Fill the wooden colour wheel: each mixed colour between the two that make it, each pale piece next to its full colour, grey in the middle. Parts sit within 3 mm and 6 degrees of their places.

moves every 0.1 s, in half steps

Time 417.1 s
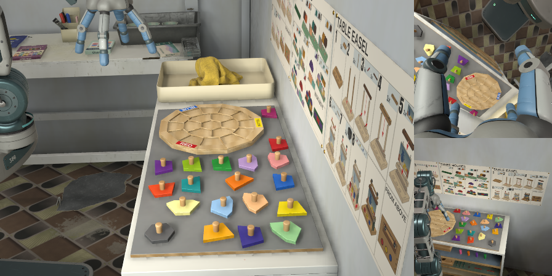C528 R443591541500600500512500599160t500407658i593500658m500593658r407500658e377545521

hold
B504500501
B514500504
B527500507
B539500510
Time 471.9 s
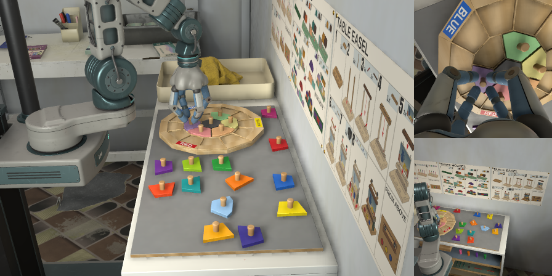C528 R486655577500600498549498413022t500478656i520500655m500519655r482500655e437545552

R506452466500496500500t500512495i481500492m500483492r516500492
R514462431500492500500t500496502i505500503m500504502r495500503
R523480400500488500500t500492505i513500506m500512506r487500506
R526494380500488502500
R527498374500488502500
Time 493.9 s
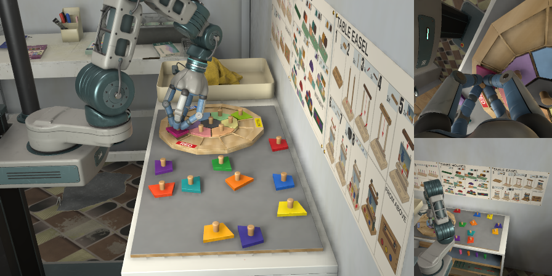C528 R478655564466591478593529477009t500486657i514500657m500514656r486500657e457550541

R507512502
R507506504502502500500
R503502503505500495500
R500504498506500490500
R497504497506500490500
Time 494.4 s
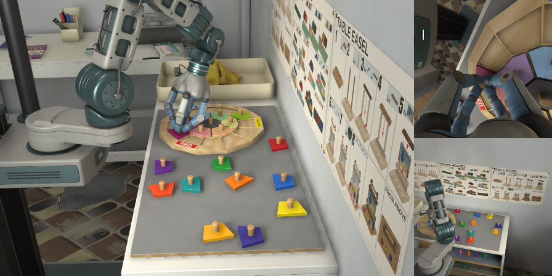C528 R479657564467592481593528476009t500486657i514500657m500514656r486500657e458551541

R498504499504500493500
R498502499503500495500
Rt500510495i486499492r516499492
R500502500t500511494i484499491m500484491r518499490
Rt500513493i482499489m500482490r520499489
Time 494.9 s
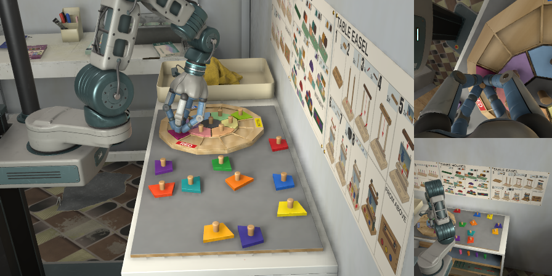C528 R478657564471594483594525476010t500485657i514500657m500514657r485500658e455550539

Rt500510495i485499492m500486492r516499491
Rt500503499i495500498m500495498r506500498
R500500500t500499500i501500500m500501500r499500500
Rt500497500i503500500m500503500r497500500
Rt500495500i505500500m500505500r495500500
Rt500491500i509500500m500509500r491500499
Rt500493500i510500501m500511501r493500500
R500500500t500496500i511500501m500511501r496500500
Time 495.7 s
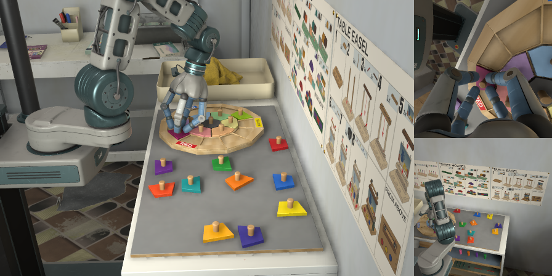C528 R478657564471594483594525476024t500477657i520500656m500520656r477500657e455549539

R500500500i509500501m500510502
R500492500i508500502m500509502
R500482498m500507503
R499466488500504498500i499500501m500502502
R497456470499508496500i496500500m500495500
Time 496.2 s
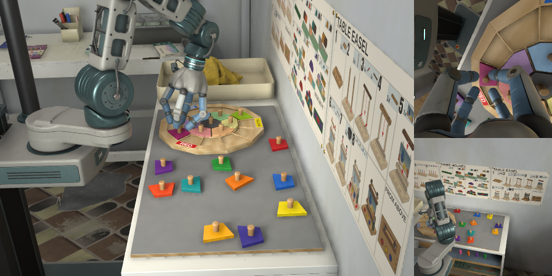C528 R478652562471594483594524475035t500476657i528500658m500530658r476500658e453548537

R493466438498518492500i495500500m500494499
R490482408499526488500m500495499
R487492388500532484500
R485496380500534484500
R487498380500536484500
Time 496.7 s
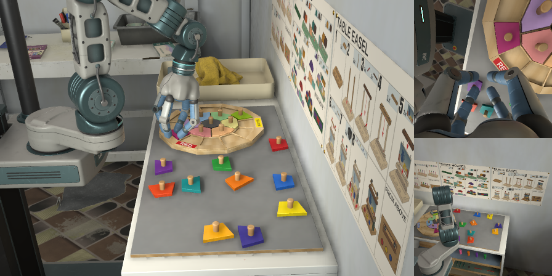C528 R475648536480597490586513451029t500476657i524500658m500524657r476500658e436545518

R487500382500534484500e428500423
R485500380502534483500e427500421
R485500378504534483500e426500432
R486500384504532483500e430500449
R488504394504530483500e440500463
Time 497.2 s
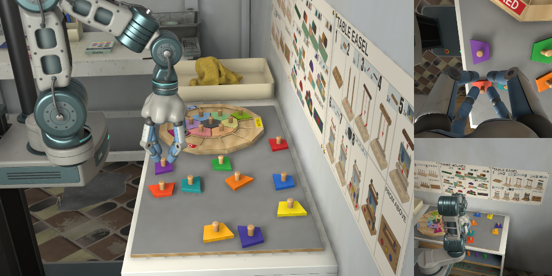C528 R472648506494600497569502428029t500476657i524500658m500524657r476500658e417545500

R489514414505524486500e461500477
R493524436503518489500e484500483
R498528466502510493500e500500490
R499522486
R499512496
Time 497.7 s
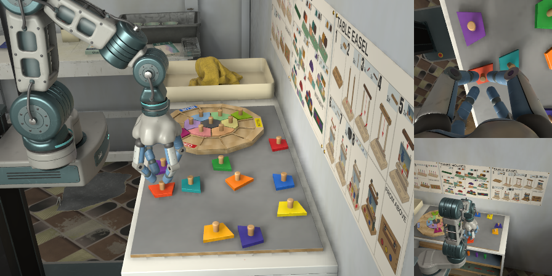C528 R471654494500600500560500420029t500476657i524500658m500524657r476500658e413545496

hold
hold
hold
R502516501
R502528501t500505500i494500500m500495500r505500500
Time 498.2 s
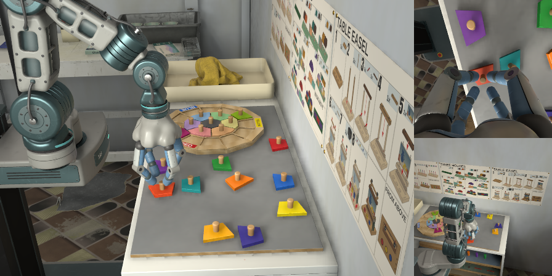C528 R471655494500600500560500420029t500476657i524500658m500524657r476500658e414545496

R500532500500502500500
R500524500t500505500i494500500m500495500r505500500e513506495
R498514500t500505500i494500500m500495500r505500500e507506494
Rt500505500i494500500m500495500r505500500e499504496
Rt500505500i494500500m500495500r505500500
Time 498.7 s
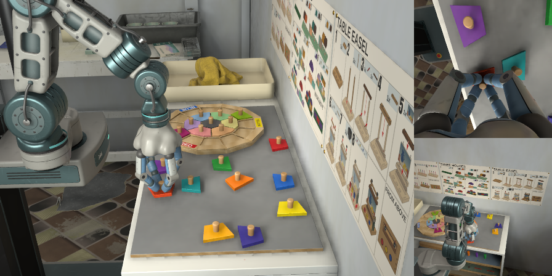C528 R470660494500600500560500420014t500484658i515500658m500517657r483500658e417546495

Rt500505500i494500500m500495500r506500500
Rt500502499i495500498m500497499r504500498
Rt500507495i487500492m500489493r512500493
R502498500t500512492i480500487m500481488r519500488
R502490500t500513492i478500486m500480487r521500487
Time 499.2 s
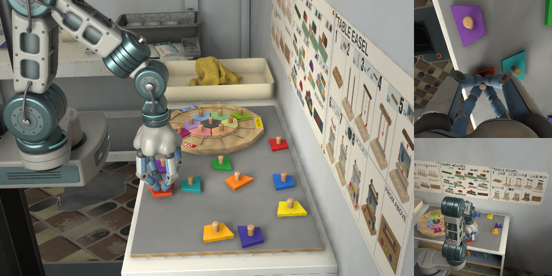C528 R471660494500600500560500420008t500487656i512500657m500514657r486500657e417546495

R500478502498498500500i479500487m500481489
R502458508498488500500t500512494
R508444517500476500500
R518446531500454500500
R525460543498434500500
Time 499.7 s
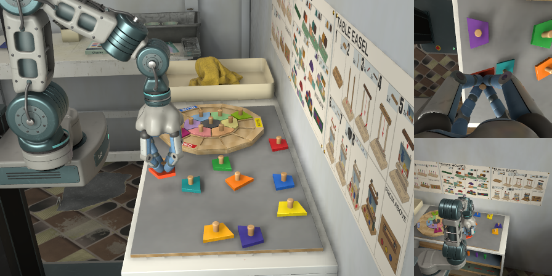C528 R473648498501600499578499437008t500487657i512500657m500514657r486500657e411545496

R529480553497422503500
R528492555497418503500
R530498554499416502500
R529500553499418502500
R530500554499418502500
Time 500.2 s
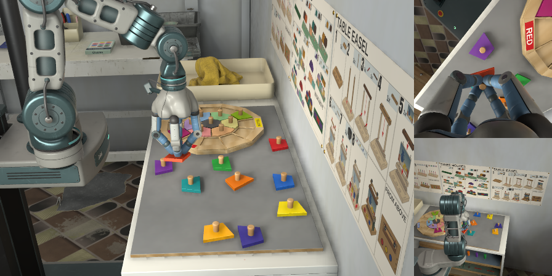C528 R481647512500600497600500507008t500487657i512500657m500514657r486500657e419546499

R528500555499418502500
R528500555499418502500
R528500555499418502500
R530500554499418502500
R529500553499418502500
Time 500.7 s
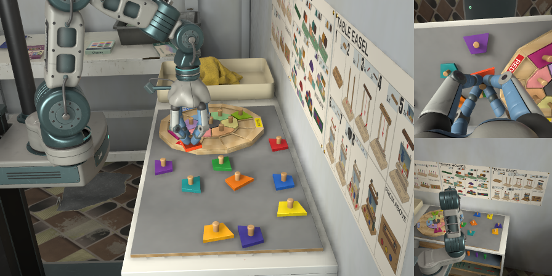C528 R489647527500600496568504573008t500487657i512500657m500514657r486500657e429546505

R529500553499416502500
R528500555499416504500
R528500555499418504500
R530502554499418504500
R529506553499420504500
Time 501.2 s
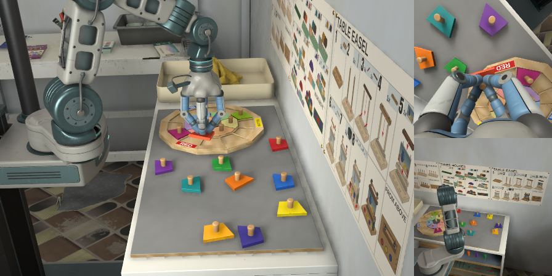C528 R497647541499600494498506600008t500487657i512500657m500514657r486500657e440548513

R527512551499424504500
R521524542499436502500e535518533
R516534531499450502500e529520526
R510534516500470500500
R504526509500488500500
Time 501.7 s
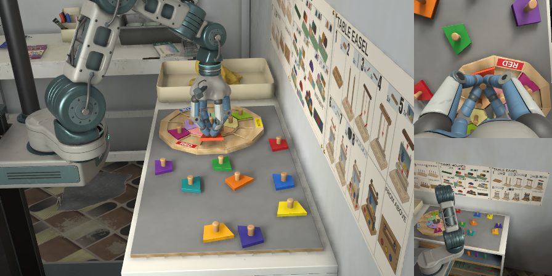C528 R501654549499600493455506589008t500487657i512500657m500514657r486500657e448552521

R500514502
hold
hold
hold
R498508500500498500500
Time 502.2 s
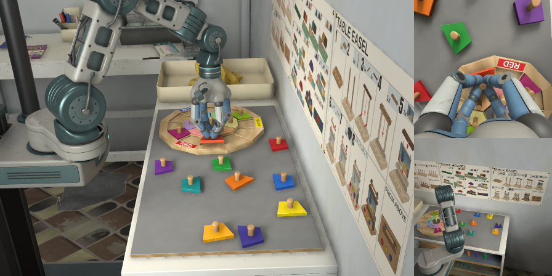C528 R501655550499600493455506589008t500487657i512500657m500514657r486500657e449553522

R498514500
R499510504502498500500
R500504508
R501504506508500500500
R500506500512500499500
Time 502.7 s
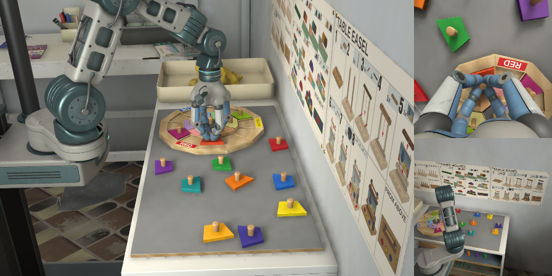C528 R501658551499600496454503589008t500487657i512500657m500513657r486500657e450553522

R501504496512500499500
R499504496508500500500
hold
hold
hold
R500502500t500506497i489500494m500490495r511500494
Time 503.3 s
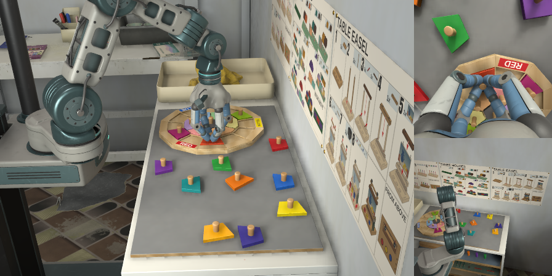C528 R501658550499600501453499589008t500487657i512500657m500514657r486500657e449553519

R500500500t500499500i499500500m500499500r499500500
Rt500498500i502500500m500502500r498500500
Rt500496500i504500500m500504500r496500500
Rt500492500i511500500m500508500r492500500
Rt500492501i512500500m500509500r491500500
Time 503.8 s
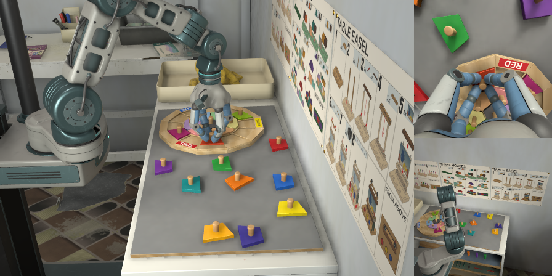C528 R501658550499600501453499589021t500480657i519500657m500520657r480500657e449553519

Ri511500500m500505500
R500498500i508500500
R500490500i501500500r500500501
R501478496i498500500r501500500
R504462484500506500500i496500500
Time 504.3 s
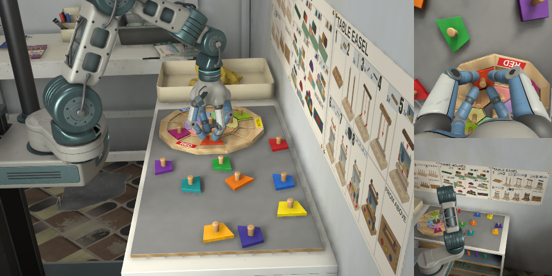C528 R501655550499600501454499589028t500476658i526500657m500523657r476500658e448552518

R510452467500514500500
R523462433500526500500r501500500
R533480401500536500500
R539494381498542500500
R540498379498544500500
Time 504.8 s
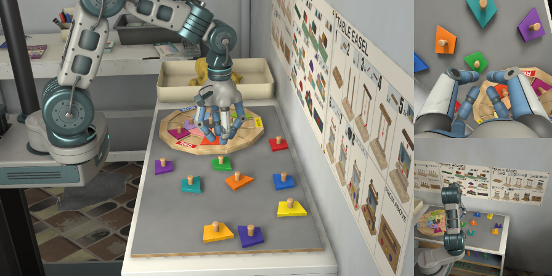C528 R508648527500600501481499598028t500476658i523500657m500523657r477500658e446551510

R539500381498544500500
R536504386500542500500
R530514406500534498500
R524526430498526499500
R515528459498516499500
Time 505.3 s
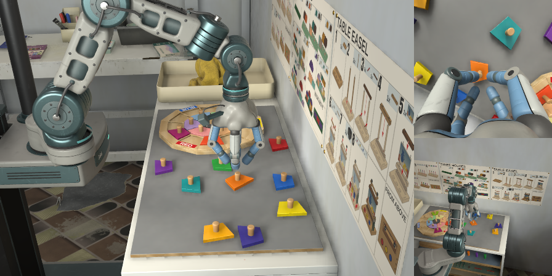C528 R516652503500600501512499599028t500476658i523500657m500523657r477500658e451554501

R506524482
R501514496
hold
hold
hold
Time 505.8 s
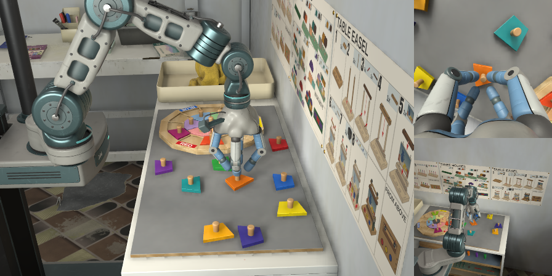C528 R517654501500600500514500599028t500476658i523500657m500523657r477500658e452555501

R500514502e503510497
R500528502t500506500i496500500m500496500r505500500
R498530500
R499524502t500506500i495500500m500496500r505500500
R500514500t500506500i495500500m500496500r506500500
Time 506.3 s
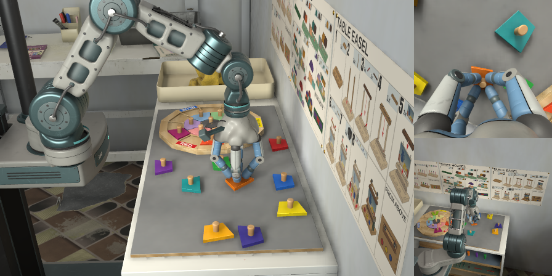C528 R516660502500600500514500599018t500483658i519500657m500519657r481500658e454557500

Rt500506500i495500500m500496500r505500500
R500500500t500506499i495500500m500496500r506500499
Ri495500500m500495500r506500499
Ri496500498m500496498r505500498
Rt500508495i489500493m500488493r512500493
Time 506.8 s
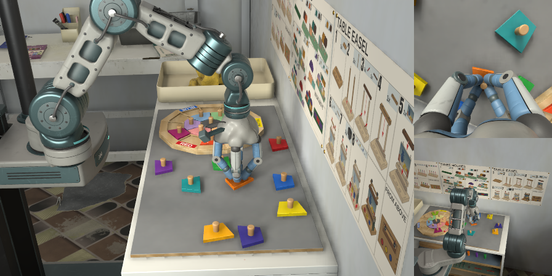C528 R516660502501600500514500599010t500487658i515500658m500517658r486500658e454557500

R500498500t500513492i482500488m500481488r519500488
R500490500t500514492i480500488m500480488r521500487
R500480500i481500489r520500488
R499462506500502500500r519500489
R500446516
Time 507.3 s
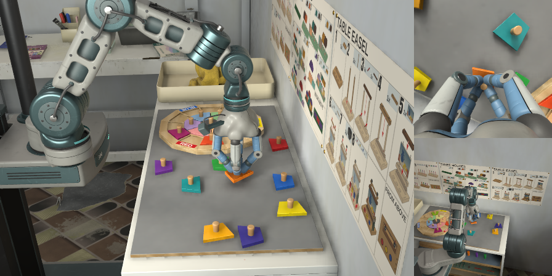C528 R516654503501600500514500599007t500489656i514500656m500515657r487500657e453556501

R497444546498504500500
R496454577498508499500
R496474602495510497500
R495492613495510497500
R494500619497512497500
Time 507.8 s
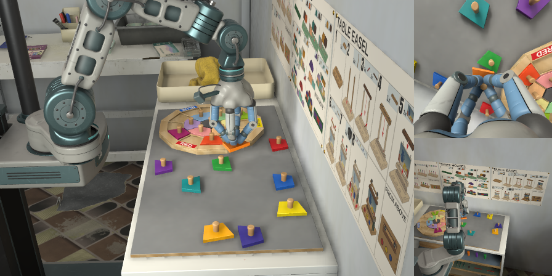C528 R516647526503600497522502598007t500489656i514500656m500515657r487500657e450552510

R494500619498512499500
R495504614498510499500
R495512604497508497500
R495528580497508497500
R496538550e520520530
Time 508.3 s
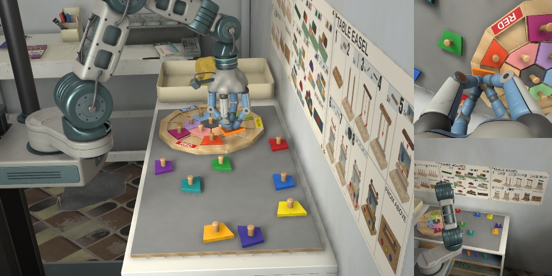C528 R514650552505600494531505595007t500489656i514500656m500515657r487500657e454553524

R500536525
R500524508502500500500
R500512502
hold
R500500498
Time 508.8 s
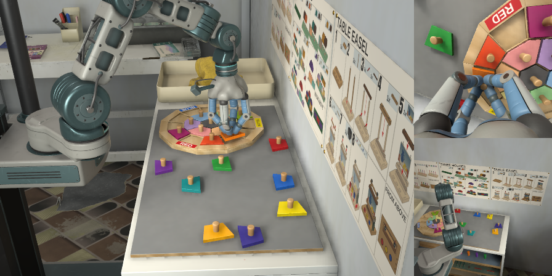C528 R515655554505600494531504595007t500489656i514500656m500515657r487500657e456556526

hold
R500502500
R500506498500498500500
R500512498498496499500
R499510502t500512494m500480488
R496506507502498501500
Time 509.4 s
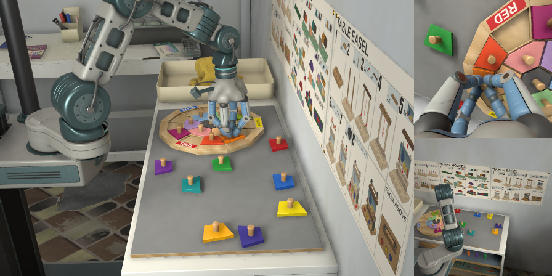C528 R514657554506600493529505596007t500489657i514500656m500515657r487500657e457556526

R497504505507500504500
R501504498510500506500
R501506498510500506500
R501506498507500504500
hold
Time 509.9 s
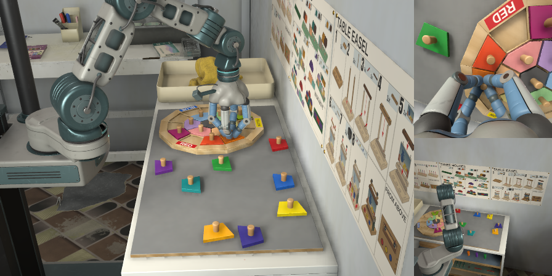C528 R514658554502600500529499596007t500489657i514500656m500515656r487500657e458557524

hold
R500500500t500509496i486500493m500485492r515500492
Rt500503499i495500498m500495498r505500498
Rt500499500i501500500m500501500r499500500
Rt500497500i503500500m500503500r497500500
Rt500495499i505500499m500505499r495500499
Rt500488500i510500500m500510500r491500500
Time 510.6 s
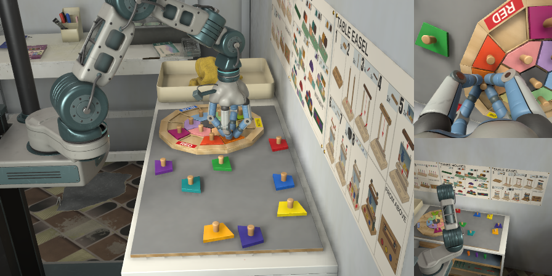C528 R514658554501600500529499596016t500485657i518500656m500520656r483500657e458557524

Rt500487500i507500500m500507500r491500500
Rt500489501i504500501m500502501r495500501
R500498498t500493501
R500490498t500501500i498500499m500498499r504500499
R502480500t500508497i492500496m500492496r510500495
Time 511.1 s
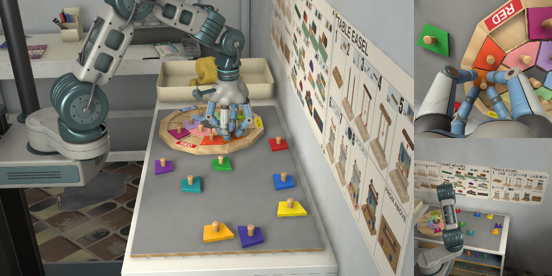C528 R514657554501600500529499596030t500474657i522500656m500523657r478500657e458556524

R510464500501504498500t500513495i485500493m500486493r516500492
R524454496502510493500t500501501i502500501m500502501r496500501
R555460489502526483500t500497501i502500501m500501501r498500501
R583478484504540474500t500495504i509500505m500508505r489500505
R599492482507546469500t500498502
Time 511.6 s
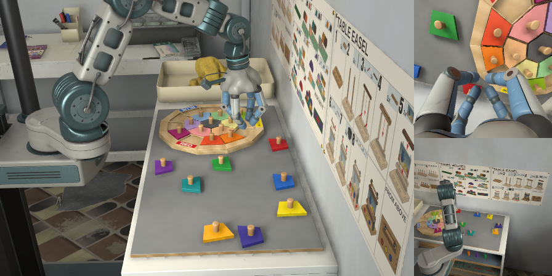C528 R528648551515599501548491587025t500477657i520500656m500521656r480500656e457555522

R599500482509546469500t500499501m500504502r495500502
R584508483508540473500
R567516488507530478500i501500500
R539520492504518484500
R518520498504508491500
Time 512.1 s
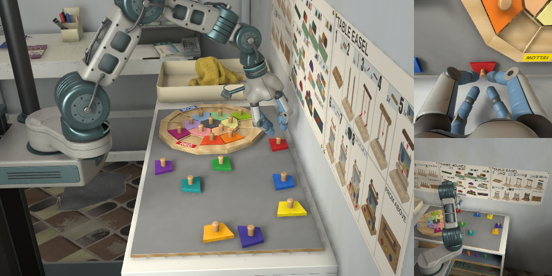C528 R546651547534594500567476570028t500476657i523500658m500524658r477500657e463558524

R506512501
hold
hold
R498500500
hold
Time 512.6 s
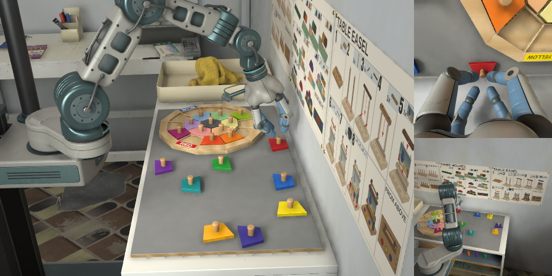C528 R546652548535594501567475570028t500476657i523500657m500524658r477500657e463559524

R502506500500504500500
R506512501502506500500
R509522502
R506530501500502500500t500505500i495500500m500494500r505500500
R502532500
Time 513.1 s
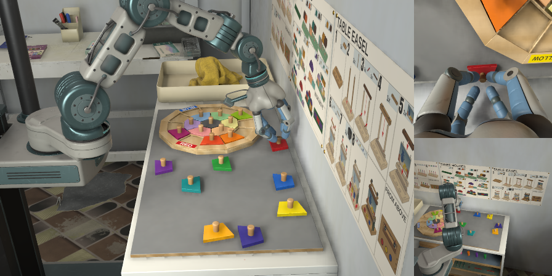C528 R547657548534594500569475568023t500479657i521500658m500521658r479500657e466561525

R500526500t500505500i495500500r505500500
R498514500t500505500i495500500m500494500r505500500
Rt500505500i495500500m500494500r505500500
R500502500t500504500i495500500m500494500r505500500
Rt500499500i495500500m500499499r500500499
Rt500502499i496500498m500494497r505500498
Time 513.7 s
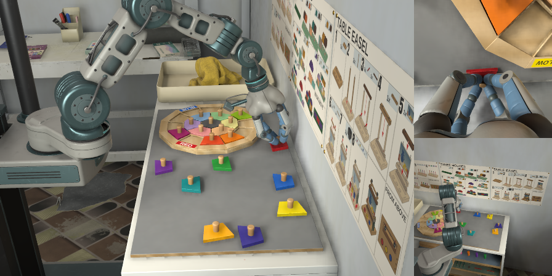C528 R547660548535594500569474568012t500485658i514500658m500516659r483500658e467562525

Rt500508496i489500493m500486492r513500493
Rt500513493i482500489m500479488r521500489
R500490500i483500490m500480489r519500490
R500476500t500509496i487500493m500483491r515500492
R492454500500496500500t500508496
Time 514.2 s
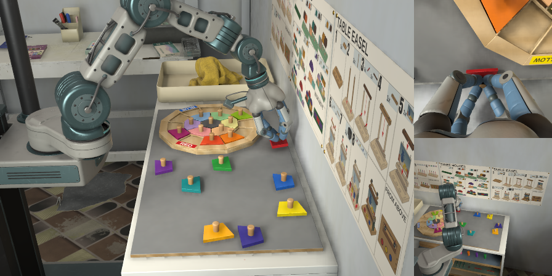C528 R547657548535594500569474568009t500486657i513500657m500514658r485500657e466561525

R475442500500488502500
R441446502499472502500
R407462506497454503500t500509495i486500492r516500492
R383480508497444503500t500511494i484500490m500481489r518500490e415468455
R374494508497440505500t500512494i482500489m500479488r520500489e414474453
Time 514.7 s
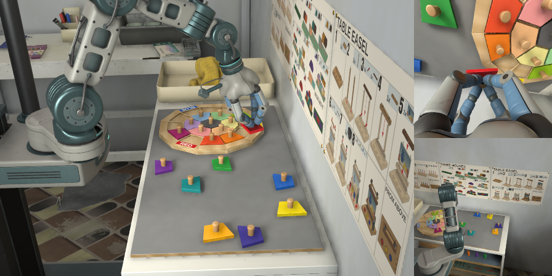C528 R526646549531594510542477588009t500487656i513500657m500514658r485500657e450552517

R372500507498438507500i481500489m500478487r521500488e422478457
R372500509498436509500
R374502508498438509500t500512493
R380506507498442507500
R405522507498452507500
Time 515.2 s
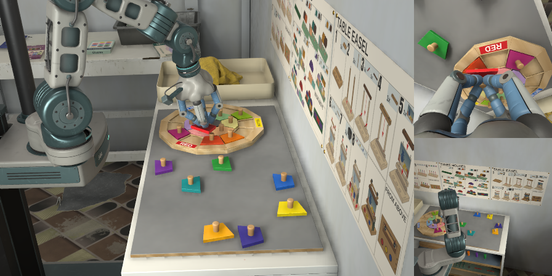C528 R494647552518596521491480598008t500487656i513500657m500514658r485500657e430547507

R432536506499466506500
R464538503499482504500
R484528500500492502500t500508496i487500493m499484491r515500492
R496514501500498502500m499484491
R500506500m499484491
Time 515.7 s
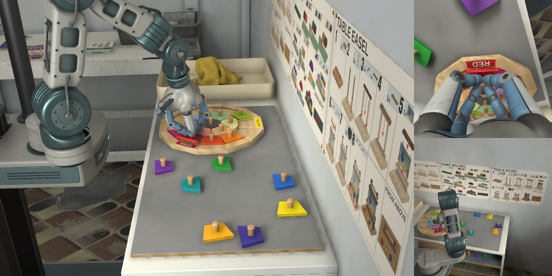C528 R487654553513596523480480596009t500487656i513500657m500514658r485500657e430547507

Rm499484491
Rm499484491
hold
R500506500503500495500
R502510501506500490500
R503508503
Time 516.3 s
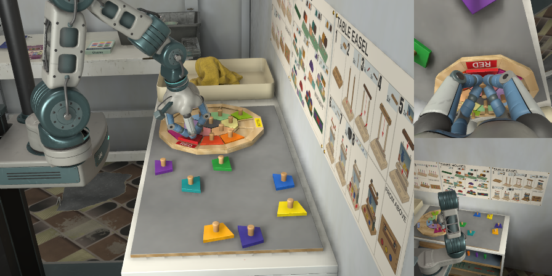C528 R487656553517595525479478595009t500487656i513500657m500514658r485500657e430547507

R504504507503500497500
R501504506507500496500
R500506498511500493500
R497506497511500493500
R497506497507500496500
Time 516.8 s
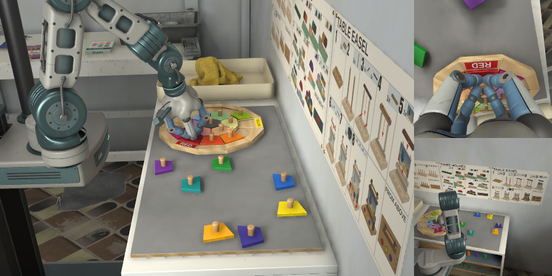C528 R487657553521593531478473594009t500486656i513500657m500514658r485500657e429547506

R500502498t500508496m499484491
Rm499484491
Rt500509496i485500492m499481490r518500490
Rt500511495i483500491m499479489r520500489
Rt500509496i486500493m499483492r516500492
R500500500t500503499i495500498m500494498r505500498
Rt500499500i501500500m500501500r499500500
R500500500t500497500i503500500m500503500r497500500
Rt500495500i505500500m500505499r495500500
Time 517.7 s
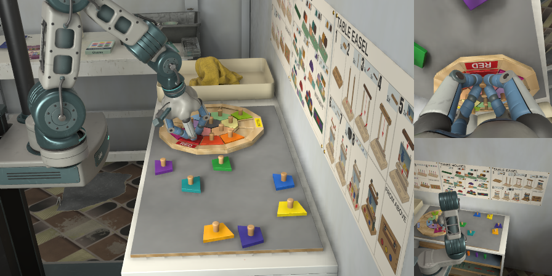C528 R487657553521592532478472594013t500485657i515500657m500517659r482500658e428547506

Rt500491500i510500500m500509498r492500499
Rt500489500i511500500m500507499r494500499
Rt500490501i511500501m500504500r497500500
R500500500t500492501i509500501
R500492498t500497501i501500500m500498499r502500499
